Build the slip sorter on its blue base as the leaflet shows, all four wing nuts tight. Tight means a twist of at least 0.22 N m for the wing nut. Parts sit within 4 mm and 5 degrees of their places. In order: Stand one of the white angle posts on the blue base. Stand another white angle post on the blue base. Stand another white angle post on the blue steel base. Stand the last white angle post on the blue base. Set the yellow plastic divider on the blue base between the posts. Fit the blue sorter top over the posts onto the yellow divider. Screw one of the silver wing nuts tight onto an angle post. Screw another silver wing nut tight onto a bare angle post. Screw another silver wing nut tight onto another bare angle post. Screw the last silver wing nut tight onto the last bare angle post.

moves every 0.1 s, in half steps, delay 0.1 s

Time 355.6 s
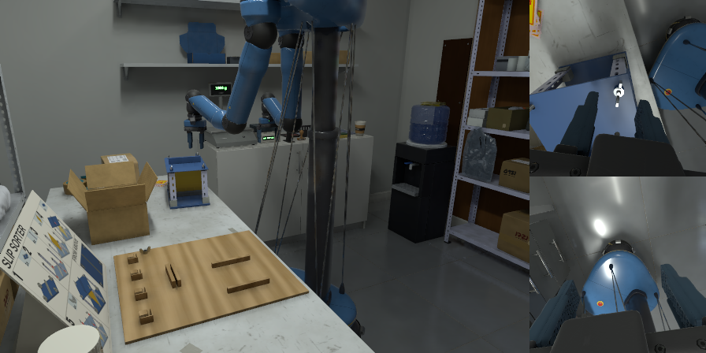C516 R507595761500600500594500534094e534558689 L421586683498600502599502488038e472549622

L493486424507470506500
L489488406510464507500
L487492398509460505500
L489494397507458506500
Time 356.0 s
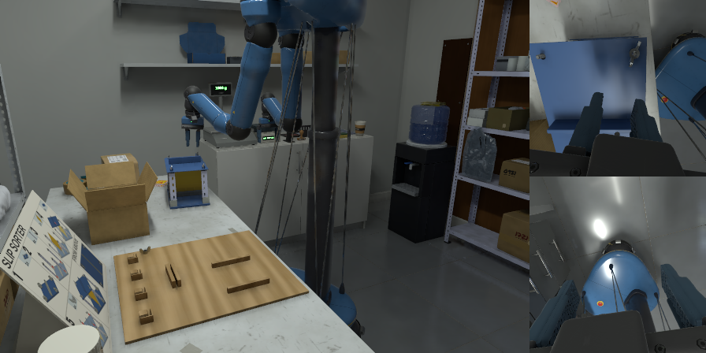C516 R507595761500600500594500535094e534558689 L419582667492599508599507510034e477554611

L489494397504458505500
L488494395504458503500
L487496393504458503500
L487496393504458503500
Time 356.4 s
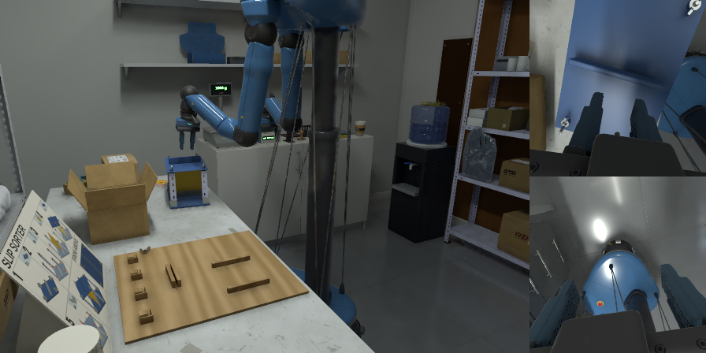C516 R507595761500600500594500534094e534558689 L416580644486599510591509541034e485557599

L487494393502458504500
L487494393501458502500
L490496394500458500500
L490496394500458500500
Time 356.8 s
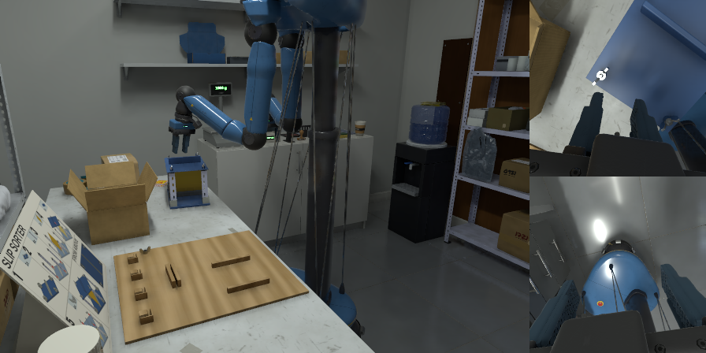C516 R507595761500600500594500535094e534558689 L414579620482598507573509568034e492558593

L489496392501458502500
L488498391500458500500
L488500391500458500500
L488500391498456501500
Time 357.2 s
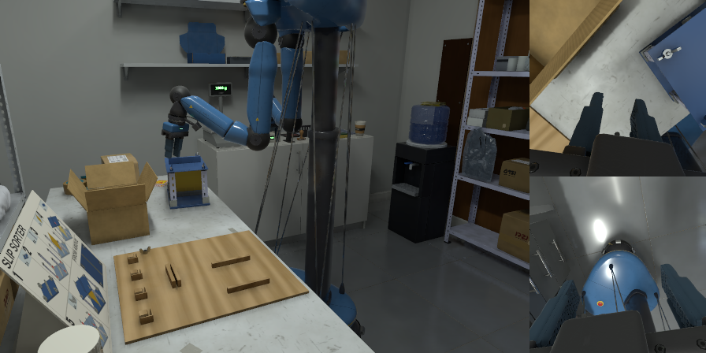C516 R507595761500600500594500535094e534558689 L412578597480598503548507588034e494558591

L489500392498456501500
L489500392500458500500
L488500391502458499500
L488500391501458497500
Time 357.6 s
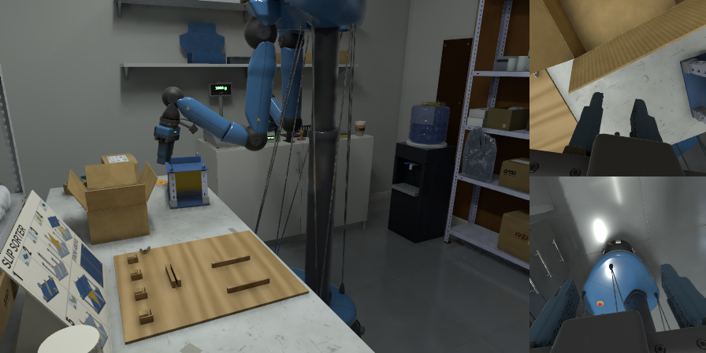C516 R507595761500600500594500535094e534558689 L410578573479598497517507598034e491558589

L489500392501458497500
L489500392502458499500
L488500391502458499500
L489502392503458496500
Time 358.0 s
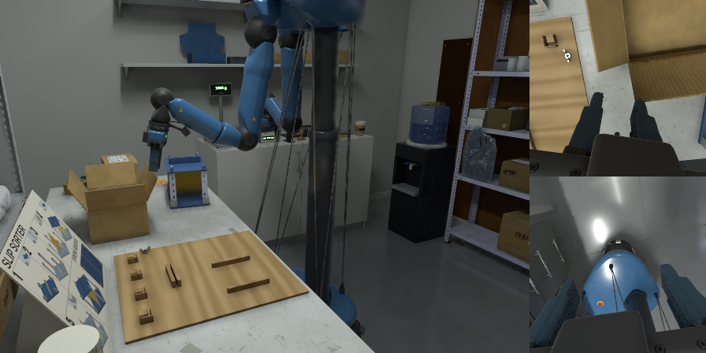C516 R507595761500600500594500535094e534558689 L408578549482598493485504599034e483557584

L491510400504460494500
L494524412506464493500
L495554434507474490500
L498582453509480487500
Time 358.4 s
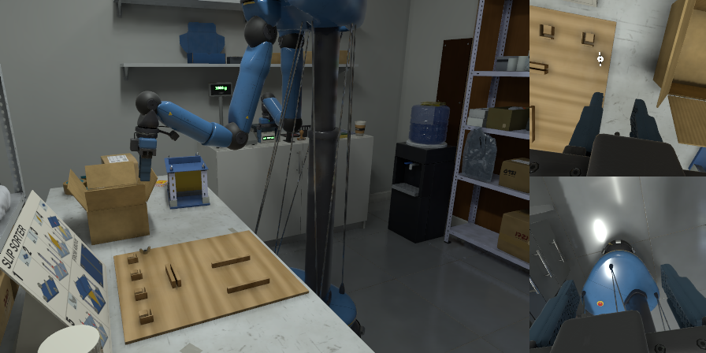C516 R507595761500600500594500535094e534558689 L407581528488599493457502590034e474554574

L499598461511484486500
L499606465508486489500
L499612474504490494500
L497610484501494497500
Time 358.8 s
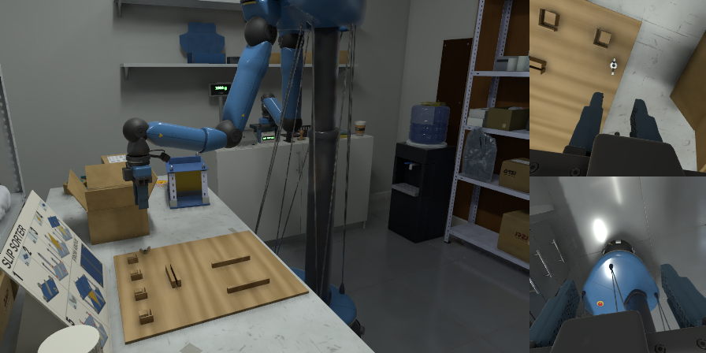C516 R507595761500600500594500535094e534558689 L407602518499600500445500583034e470551568

L498588492
L499560498
L501532502
L501510502500500500500
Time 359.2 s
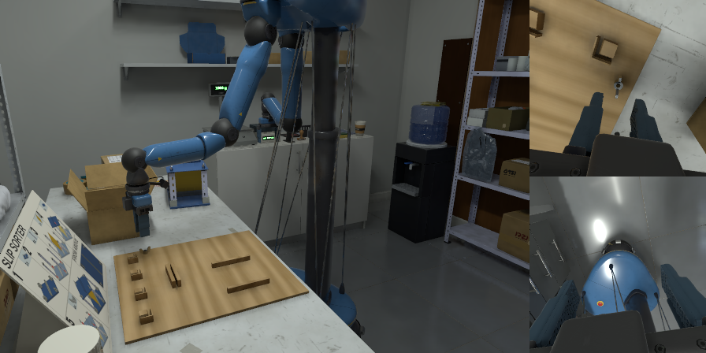C516 R507595761500600500594500535094e534558689 L406621516500600500443500582034e467549566

hold
hold
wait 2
L497500499
hold
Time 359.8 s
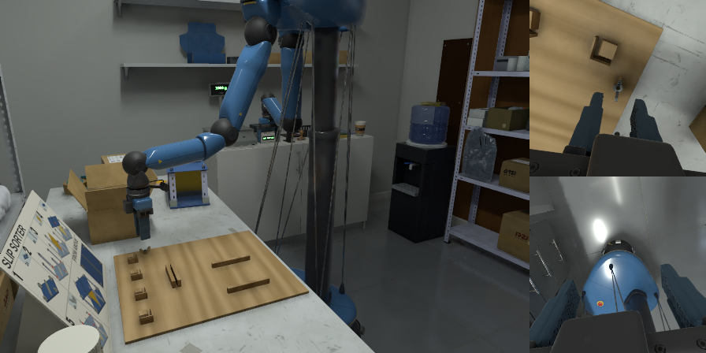C516 R507595761500600500594500535094e534558689 L406622516500600500443500582034e467549566

hold
hold
L500518500
L501540502500498500500
L502550504
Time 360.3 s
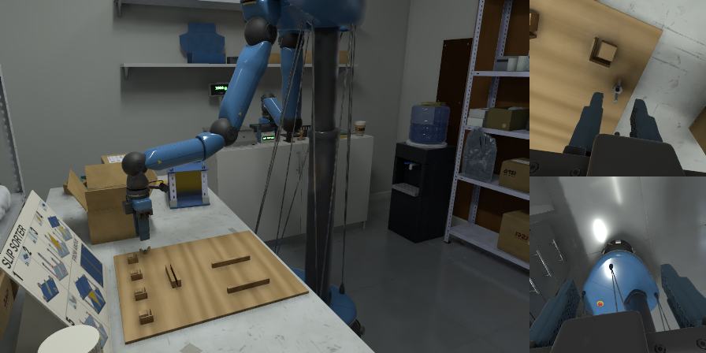C516 R507595761500600500594500535094e534558689 L406624516500600500443500582034e467549565

L501550502
L500542500
L500530500
L500514500
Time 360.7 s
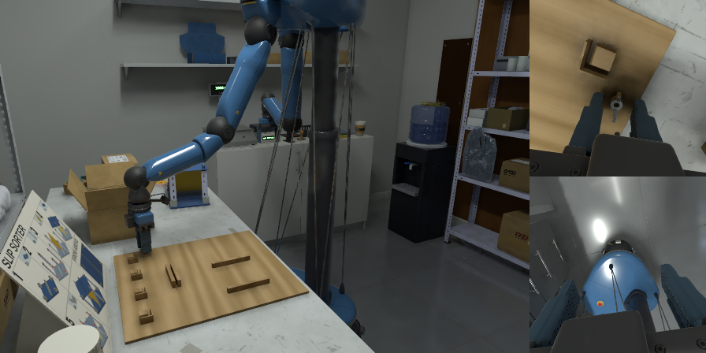C516 R507595761500600500594500535094e534558689 L406635516500600501442500581034e464547563

hold
hold
L502500499498500501466
hold
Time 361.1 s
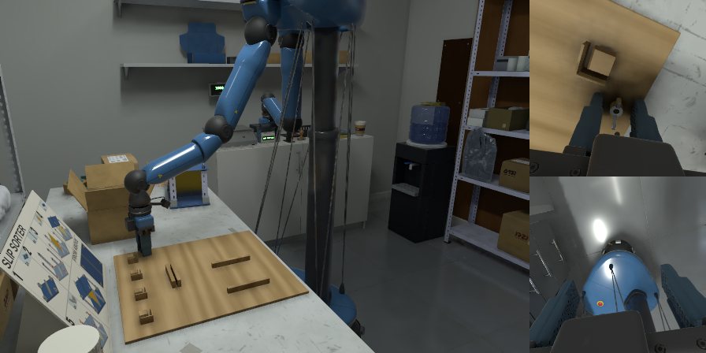C516 R507595761500600500594500535094e534558689 L406637516500600500442500581034e463546562

hold
hold
hold
hold
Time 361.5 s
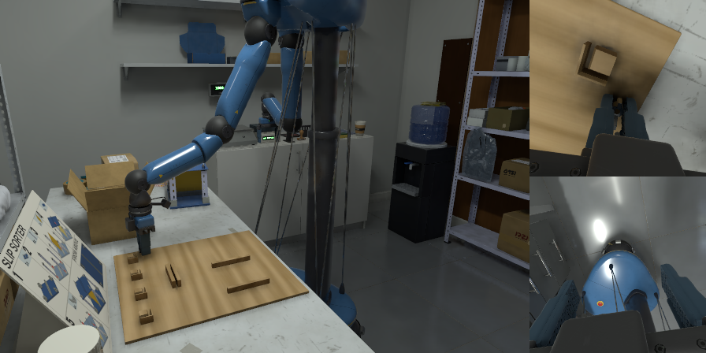C516 R507595761500600500594500535094e534558689 L406637516500600500442500581013e464547563

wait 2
L500476500
L500450500
L501438502
L501430502
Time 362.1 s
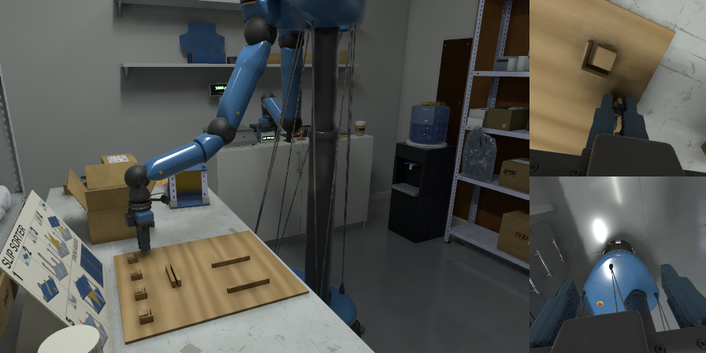C516 R507595761500600500594500535094e534558689 L406632516500600499442500581013e466548564

L496410502
L491394509502498499500
L479386521502496499500
L469384532502494499500
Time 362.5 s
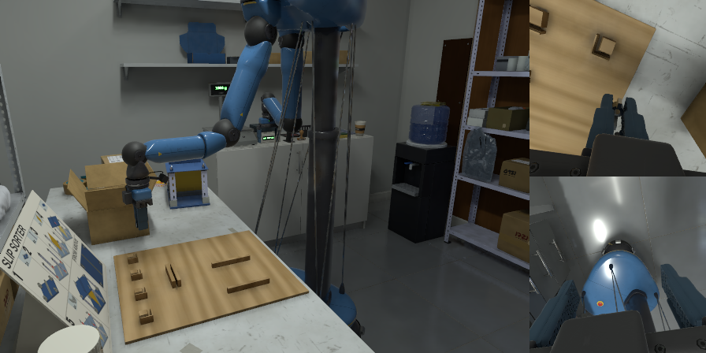C516 R507595761500600500594500535094e534558689 L406612517499600500441500581013e468550567

L463386539502492499500
L459394544502492499500
L445424557500490500500
L430454573500488500500
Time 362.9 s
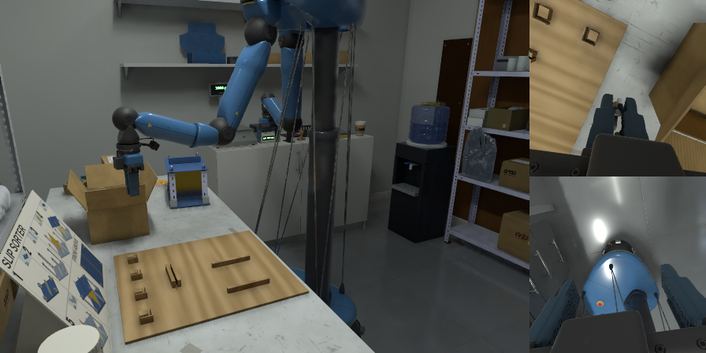C516 R507595761500600500594500535094e534558689 L398588525500600500437500578013e463548568

L421480586502484499500
L418494594502482499500
L426498601500482500500
L440498608501482502500
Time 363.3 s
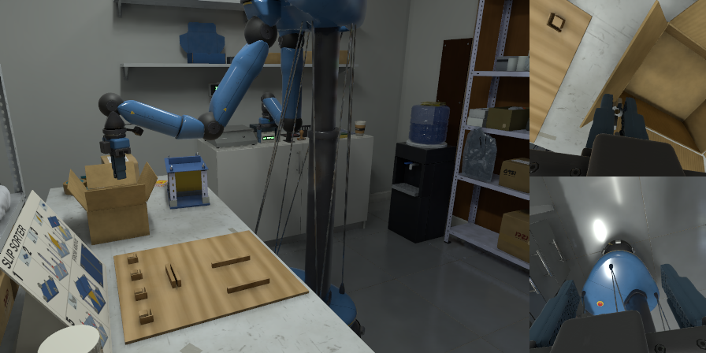C516 R507595761500600500594500535094e534558689 L382582543501600500428500570013e453544572

L464498616501482502500
L484498622501482502500
L503500624500484500500
L516500623500484500500
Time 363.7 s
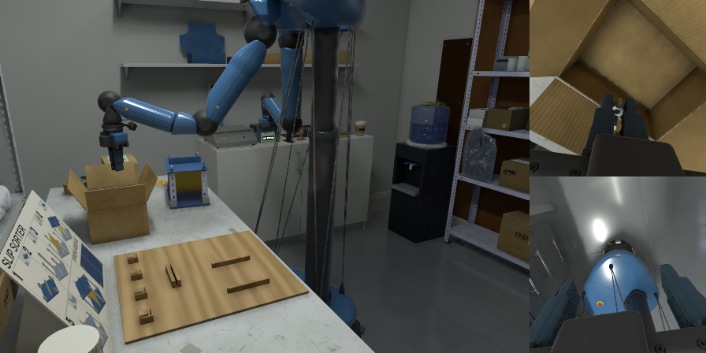C516 R507595761500600500594500534094e534558689 L372582569500600500419500559013e449543582

L522500622502484499500
L521500620502484499500
L521500620502482499500
L520500623501482502500
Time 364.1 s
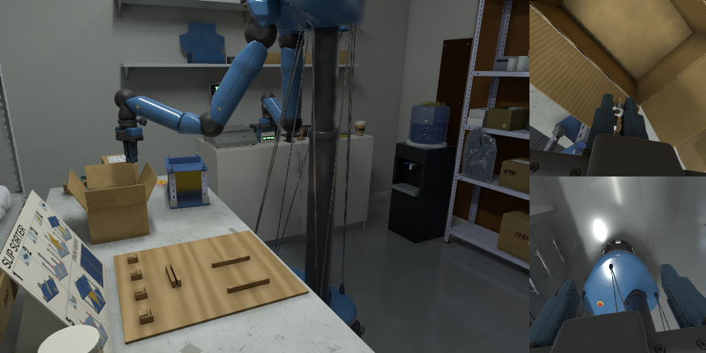C516 R507595761500600500594500535094e534558689 L376582596500600499413501549013e453546593

L520502623501484502500
L522504622502484499500
L522506622502484499500
L520510623502484499500
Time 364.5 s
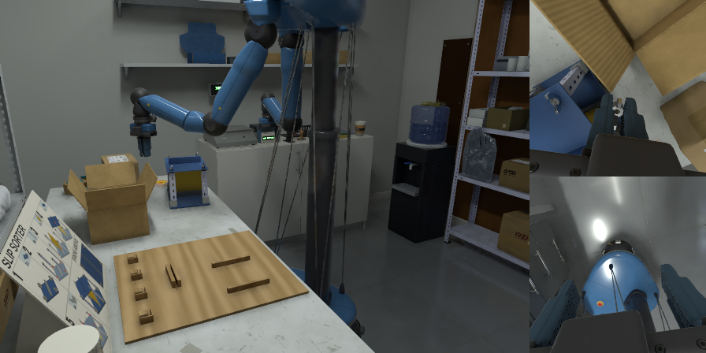C516 R507595761500600500594500535094e534558689 L381583623500600499407500537013e455546603

L520510623502484499500
L521512620501484502500
L520514619501484502500
L520516614502484499500
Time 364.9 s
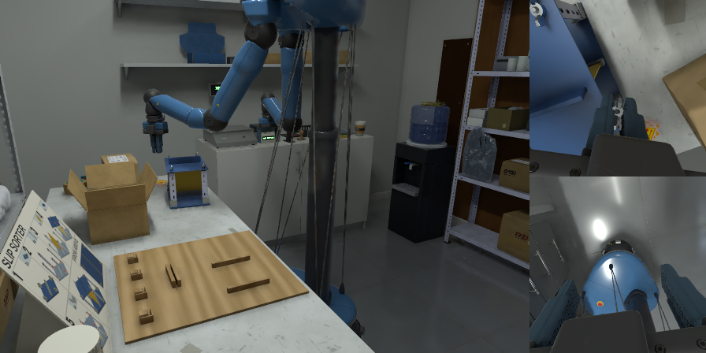C516 R507595761500600500594500535094e534558689 L385585650500600499403500525013e454544614

L515512593502486499500
L510508564501490502500
L504504531
hold
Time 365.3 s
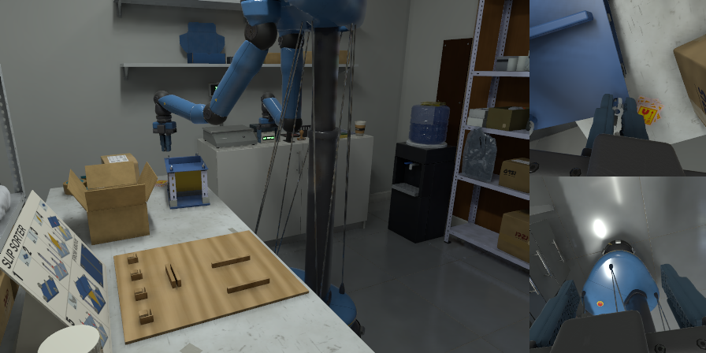C516 R507596761500600500594500535094e534558689 L389588671500600499401500515013e453539624

L499500498502500499500
hold
L500500500
L502508504500494500500
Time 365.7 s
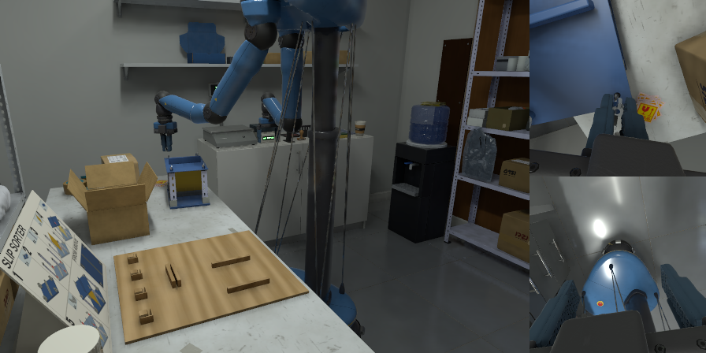C516 R507595761500600500594500535094e534558689 L389589672500600500401500514013e453538625

L502516508500488500500
L502518508500490500500
L502516504500492500500
L501512502500486500500
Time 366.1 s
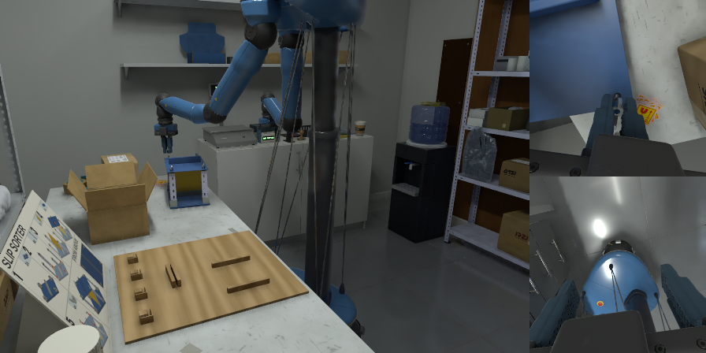C516 R507595761500600500594500534094e534558689 L389591673500600500400500508013e453538625

L500508500500478500500
L500506500501464502500
L502506499501448502500
L502504499500438500500
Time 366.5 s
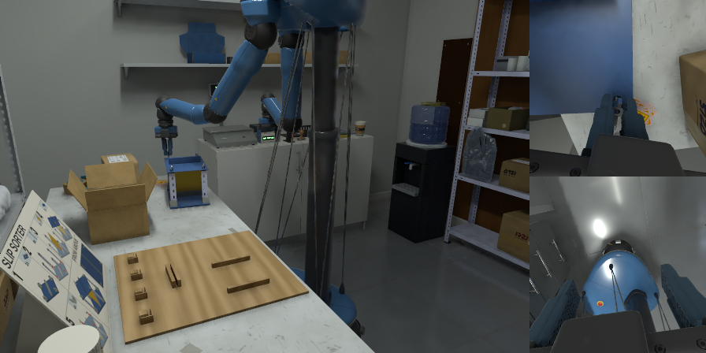C516 R507595761500600500594500535094e534558689 L389594674500600500401500490013e453538625

L502504499499434498500
L500504500500436500500
L500502500500442500500
L502502499500466500500
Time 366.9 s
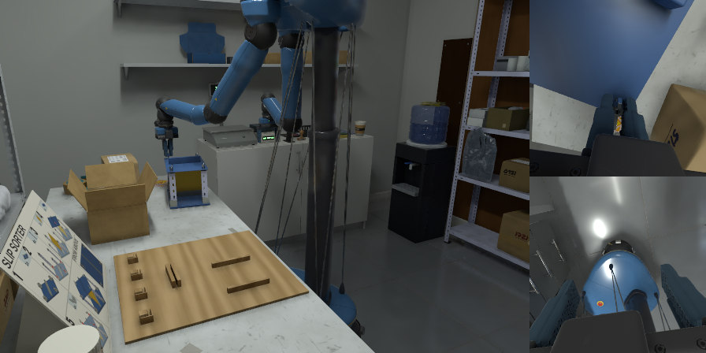C516 R507595761500600500594500535094e534558689 L389595674500600500417500445013e453538625

hold
hold
L500498500500500500500
hold
L500500500
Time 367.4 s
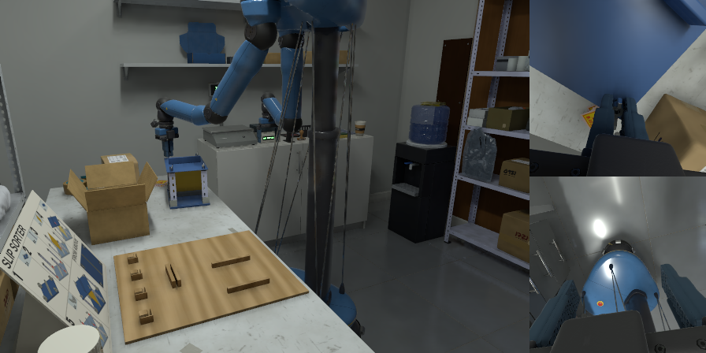C516 R507595761500600500594500535094e534558689 L389595674500600500426500432013e453539625

L500508500
L500516500500504500500
L500512500500530500500
L500504500500562500500
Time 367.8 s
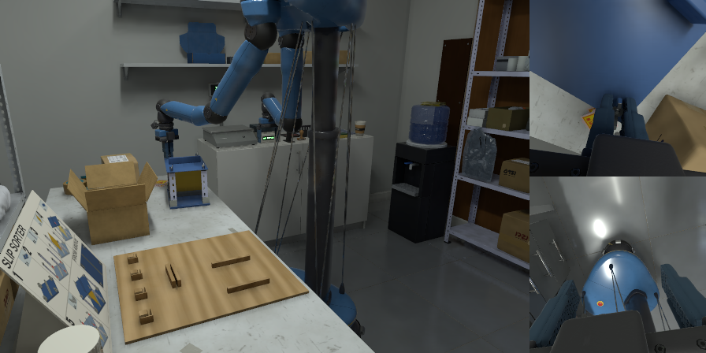C516 R507595761500600500594500535094e534558689 L389597674500600500423500436013e453538625

L499504498500590500500
L499504498500608500500
L499504498500616500500
L499504498500618500500
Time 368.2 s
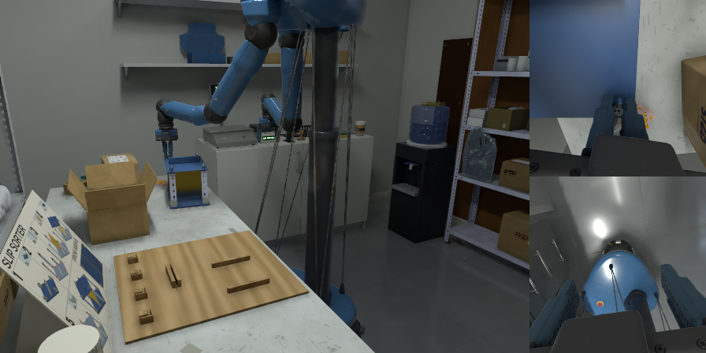C516 R507595761500600500594500535094e534558689 L389597674500600500400500501013e453538625

L499504498500618500500
L500504500500618500500
L500504500500620500500
L500504500498620501500
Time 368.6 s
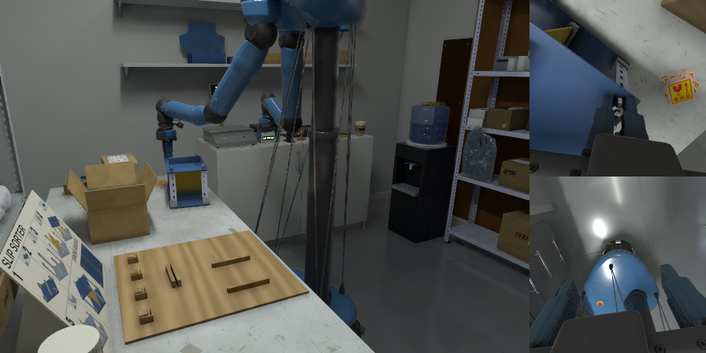C516 R507595761500600500594500535094e534558689 L389597674500600501438500579013e453538625

L500504500498618501500
L500504500500618500500
L500504500500618500500
L500504500500620500500
